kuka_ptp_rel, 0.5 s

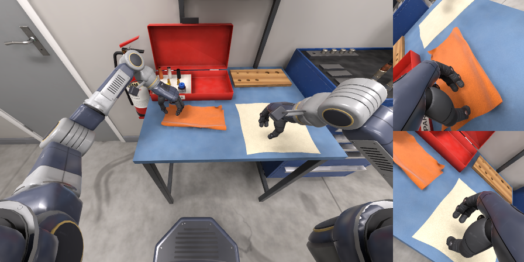R joints 72 77 -65 127 69 -91 39, 410 -239 960, -1 0 -100, 99 12 -1, 35, tips 15 22 124, 24 72 125, 6 72 126, -10 40 66, -21 39 59. L joints 25 74 -60 55 94 -90 -68, 574 110 883, 0 0 -100, 8 100 0, 35, tips 15 -22 124, 24 -72 125, 7 -72 126, -10 -40 66, -22 -39 59. Torso joints 486. Base. Head 0 52. Camera 109 -1 1340, 61 0 -79, 0 -100 0

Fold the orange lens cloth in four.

R: PTP_REL {A1 1.11, A2 -0.24, A3 0.47, A4 0.61, A5 0.63, A6 -0.23, A7 -0.58}
L: PTP_REL {A1 0.06, A2 -0.66, A3 -0.15, A4 0.02, A5 -0.37, A6 0.40, A7 -0.39}
